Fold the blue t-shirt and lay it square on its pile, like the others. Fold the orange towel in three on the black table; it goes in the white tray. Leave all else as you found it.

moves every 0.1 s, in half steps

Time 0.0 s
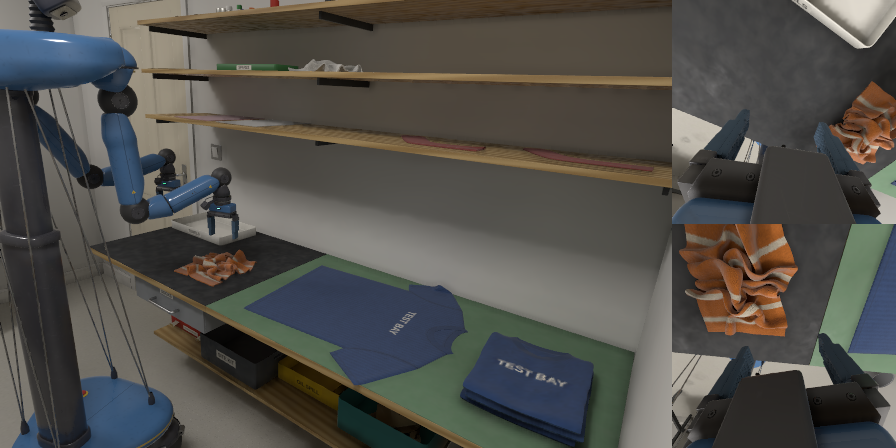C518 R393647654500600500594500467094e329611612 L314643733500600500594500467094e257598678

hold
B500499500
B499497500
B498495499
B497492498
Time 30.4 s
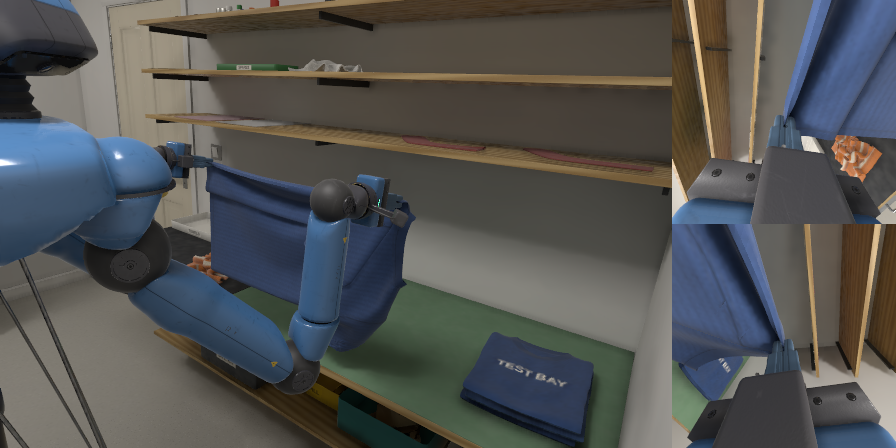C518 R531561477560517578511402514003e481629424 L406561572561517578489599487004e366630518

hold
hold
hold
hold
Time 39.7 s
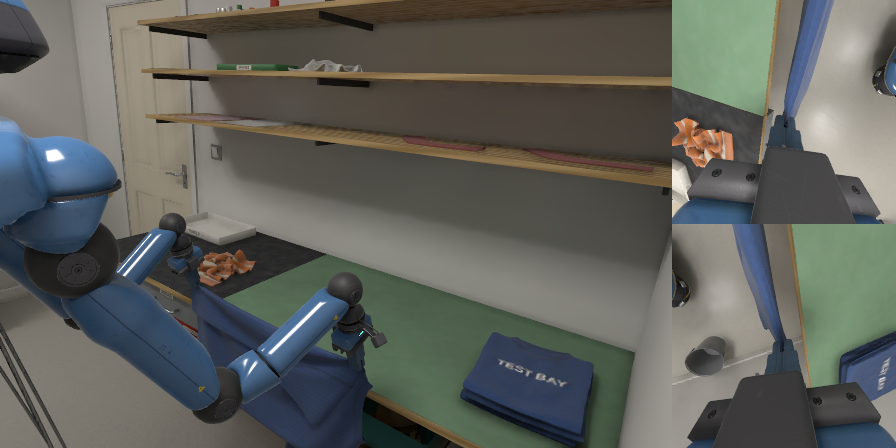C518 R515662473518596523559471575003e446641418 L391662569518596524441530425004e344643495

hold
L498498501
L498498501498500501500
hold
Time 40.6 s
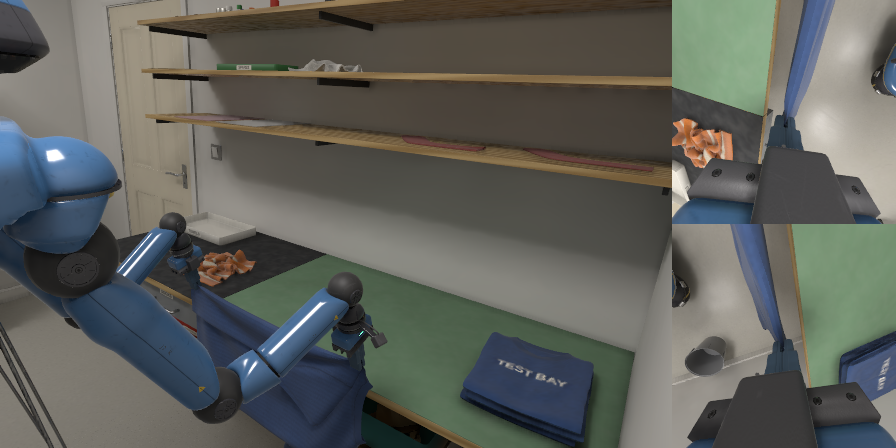C518 R515662473518596523559471575003e446641418 L391661569518596523441529425004e345643495

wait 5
B503500500
B506500500
B509500500
B511500500
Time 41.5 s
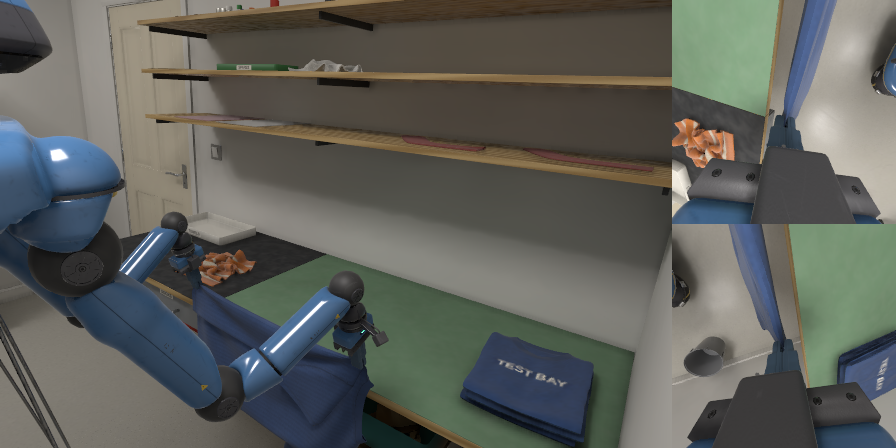C518 R516661474518596523559470575003e447641420 L392661570518596523441529425004e346643497

B513500500
B515500500
B517500500
B519500500
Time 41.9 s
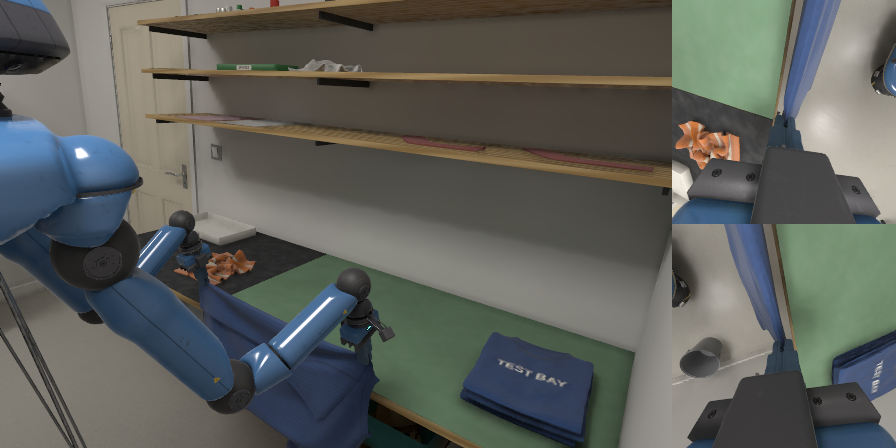C518 R521662479518596523559470575003e452641425 L396661576518596523441529425004e350643502

B521501500
B523501501
B525500501
B527499500
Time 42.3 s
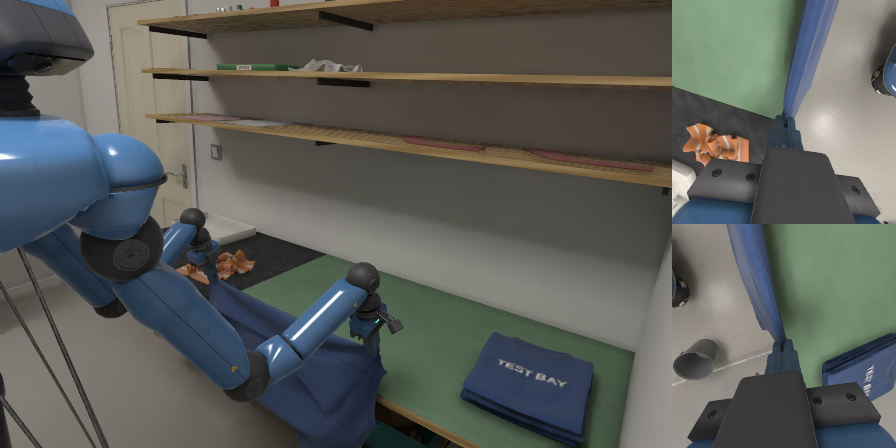C518 R527662488518596523559471575003e458641433 L402661585518596523441529424004e356643510

B529500500
B530500500
B531500500
R500498500 B532500500
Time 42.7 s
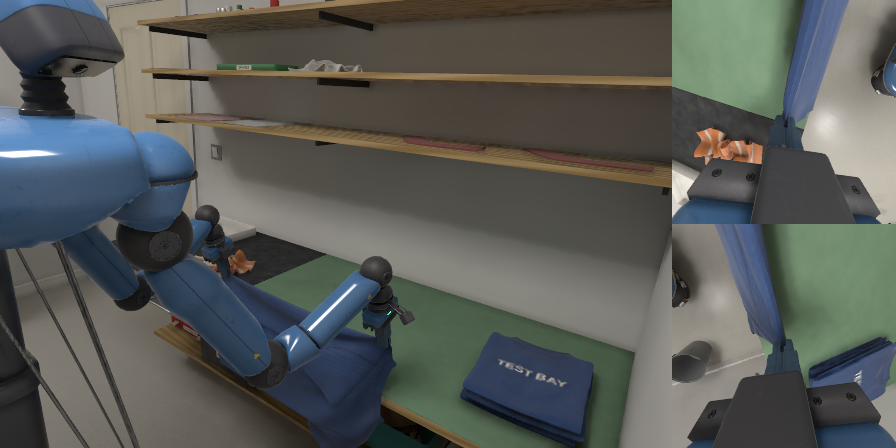C518 R535662498518596523559471575003e466641444 L411661595518596523441529424004e364643521

B533500500
B534500500
B535500500
B535500500
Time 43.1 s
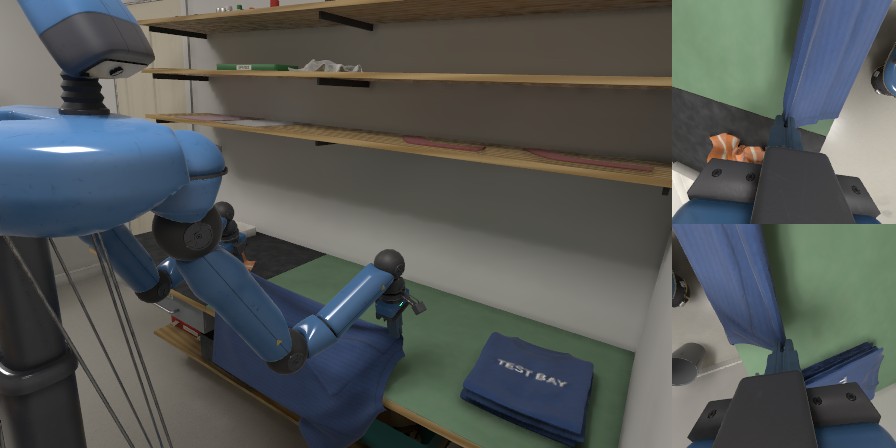C518 R544661511518596523559471575003e475641456 L420661607518596523441529424004e374643533

B535500500
B536500500
L497498499 B536500500
B536500501
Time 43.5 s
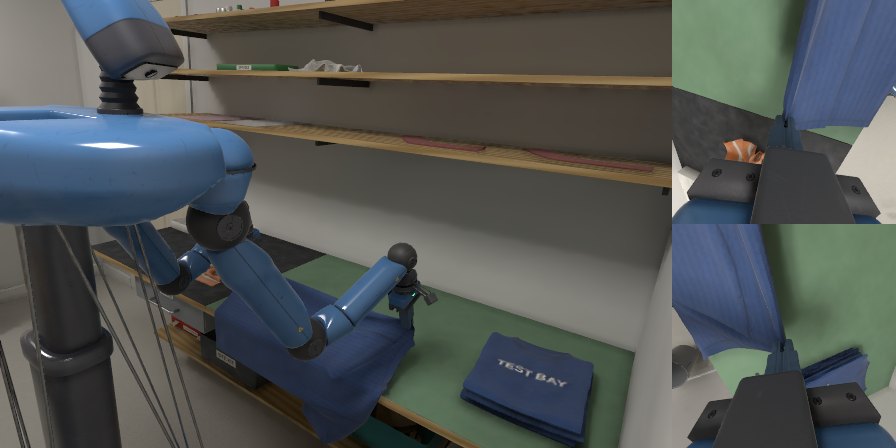C518 R554661523518596523559471575003e485641469 L430661620518596523441529424004e383643546

B536500501
B536500500
B535500500
B534500500
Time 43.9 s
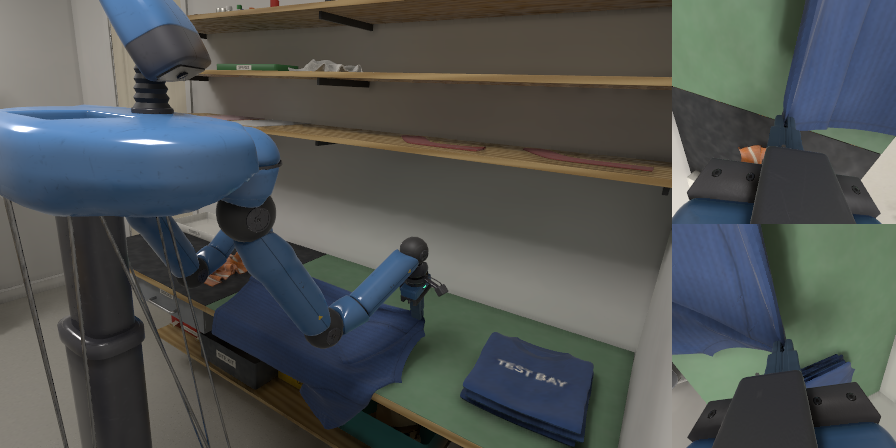C518 R564662536518596523559471575003e495641482 L439661633518596523441529424004e393643559

B533500500
B532500500
B531500500
B530500500
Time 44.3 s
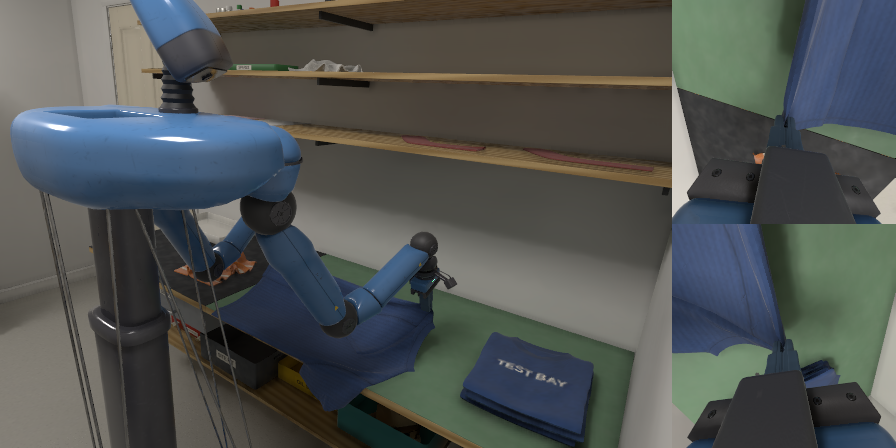C518 R573662548518596523559471575003e504641493 L448661644518596523441529424004e402643570

B529501500
B527501500
B525500500
B524499500
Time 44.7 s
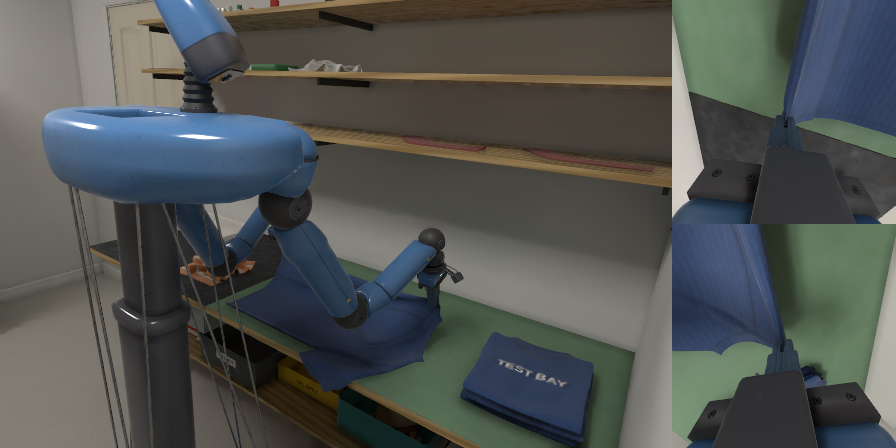C518 R579662557518596523559471575003e511641503 L454661653518596523441529424004e409643580

B522500500
B519500500
B517500500
B516500501
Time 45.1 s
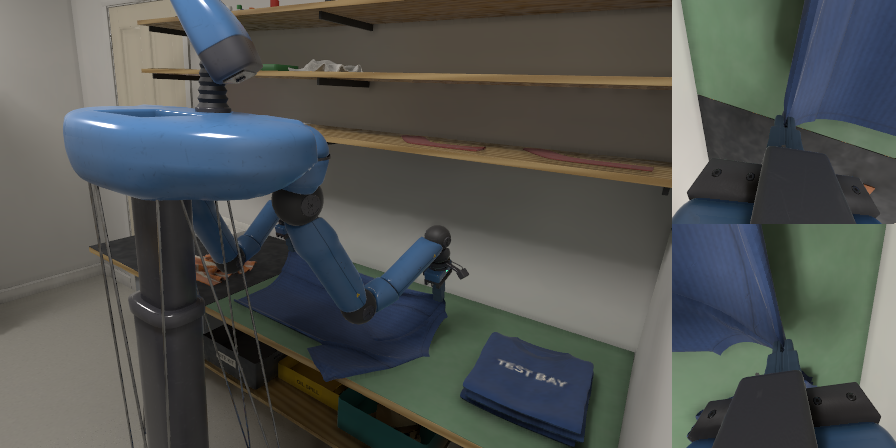C518 R586662565518596523559471575003e517641510 L461661661518596523441529424004e415643587

B514500501
B511500500
B508500499
B506500500
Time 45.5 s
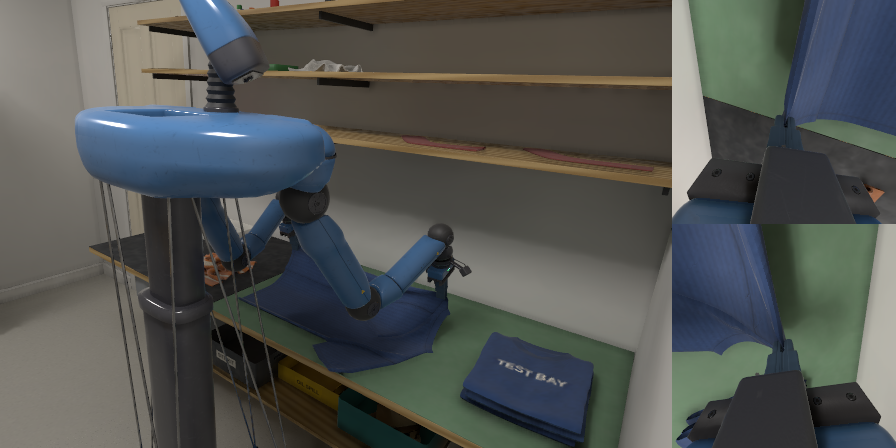C518 R589662569518596523559471575003e520641514 L464662665518596523441529424004e418643591

B504500500
hold
hold
hold
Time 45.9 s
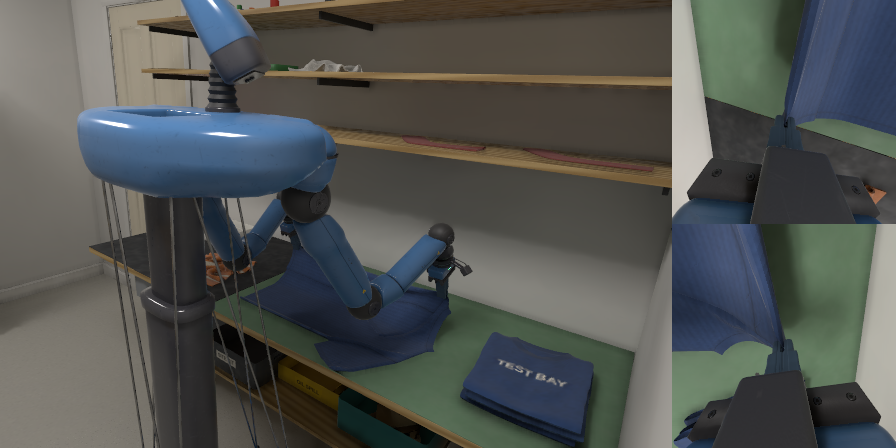C518 R590662570518596523559471575003e520641515 L464661666518596523441529424004e418643592

hold
hold
hold
hold
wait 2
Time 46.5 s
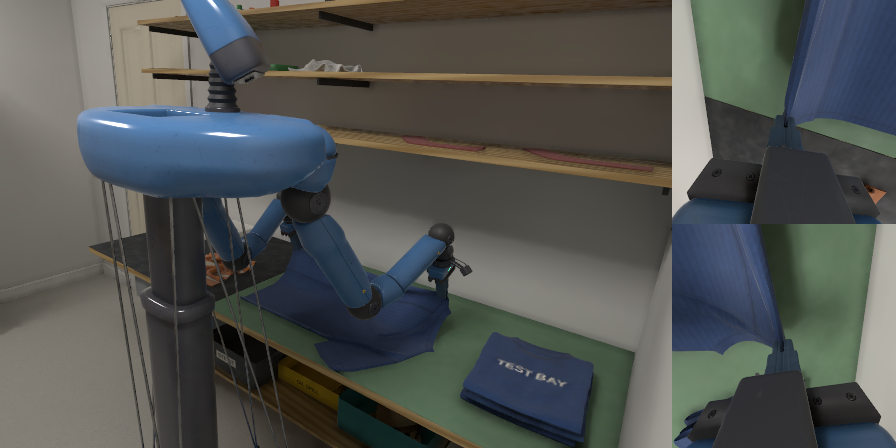C518 R590662570518596523559471575003e520641515 L464661666518596523441529424004e418643592

R504504505498500501500 L504504505498500501500
R508510509496500502500 L508510509
R510512513497500503500 L511512515497500503500
R511514515497500503500 L512514517495500504500
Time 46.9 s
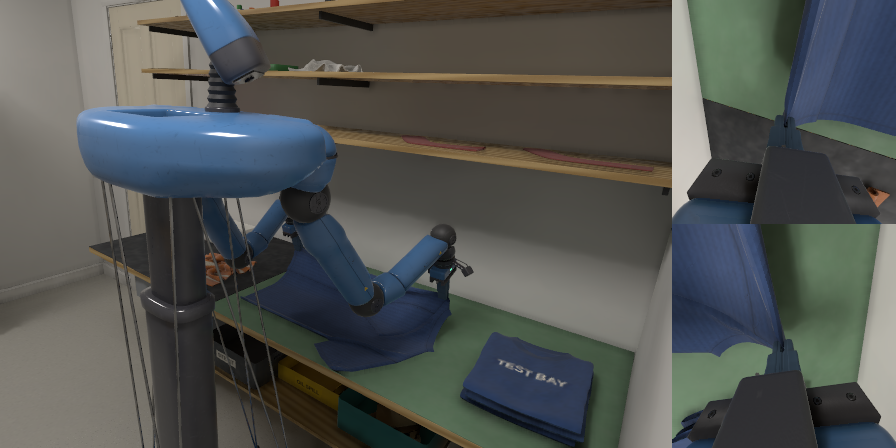C518 R591663572516596522559473576003e522640517 L466663668516596521441527424004e420642594

R513518516494500502500 L513516516495500504500
R513518516494500502500 L513518516497500503500
R512518517495500504500 L512520519497500503500
R512520517495500504500 L512522517495500504500
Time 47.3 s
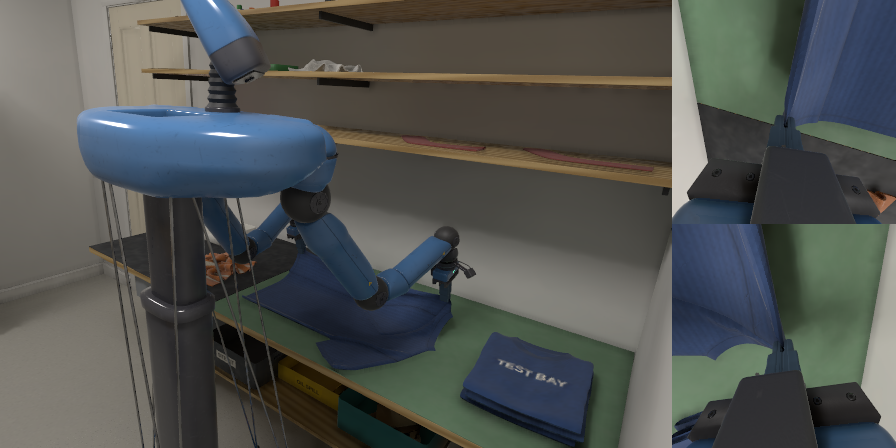C518 R594668576513598517560478577003e525637520 L469668672513598518440522423004e422639597

R513522514494500502500 L513520516494500502500
R513520514494500502500 L513520516494500502500
R513520514495500504500 L512520517495500504500
R513520514495500504500 L511522515495500504500
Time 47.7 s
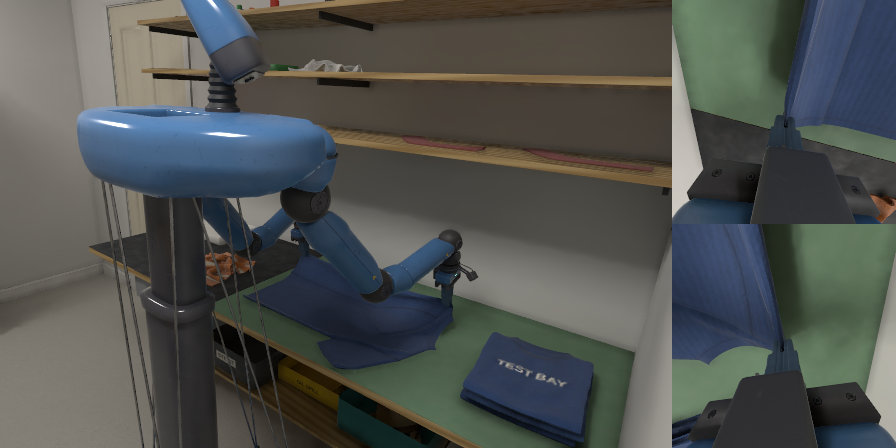C518 R597673579511598514560482578003e528633523 L472673676511598514440518422004e425635602

R511522515495500504500 L511522515497500503500
R511522515496500502500 L511522515497500503500
R510524513496500502500 L510524513495500504500
R510524513497500503500 L512524512495500504500
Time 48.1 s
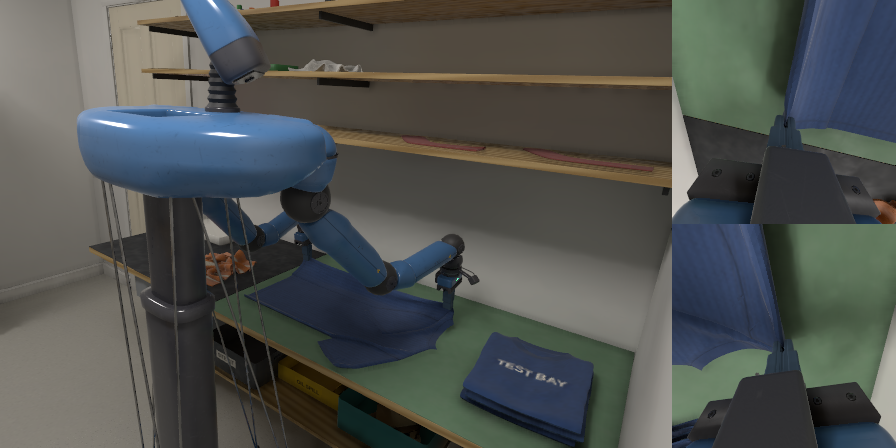C518 R599679583508599510561487578003e532628527 L475679679508599510439512422004e428631606

R510524513497500503500 L512524512497500503500
R509526511494500502500 L510524513496500502500
R509526511494500502500 L509526511496500502500
R509524511497500503500 L507526512497500503500
